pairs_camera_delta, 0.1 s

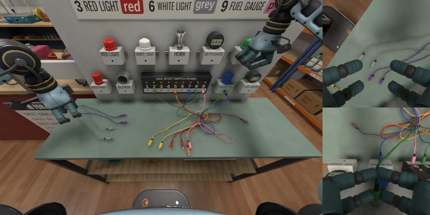R 367 -166 459, 0 63 78, -100 2 -2, 0, tips 19 -5 108, 19 7 109, -19 11 108, -19 -11 108. L -335 31 414, 0 67 74, -65 -56 51, 36, tips 19 26 110, 19 -26 110, -19 -26 111, -19 26 110. Base. Head 0 48. Camera 503, 0 -67 -74

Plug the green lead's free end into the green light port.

R: position x=+0 y=-8 z=+10 rotation rx=-0.2 ry=+0.1 rz=+0.1 thumb thumb_x=+0 thumb_y=+11 thumb_z=-10 index index_x=+0 index_y=-17 index_z=-17 middle middle_x=+0 middle_y=-17 middle_z=-14 ring ring_x=+0 ring_y=+17 ring_z=-14 | L: position x=+0 y=-1 z=+1 rotation rx=-0.1 ry=+0.0 rz=+0.0 grip=-1 thumb thumb_x=+0 thumb_y=+0 thumb_z=+0 index index_x=+0 index_y=+0 index_z=+0 middle middle_x=+0 middle_y=+0 middle_z=+0 ring ring_x=+0 ring_y=+1 ring_z=+0 | base forward=+0 left=+0 turn_left=+0.0 | head pan=-0.1 tilt=-0.1
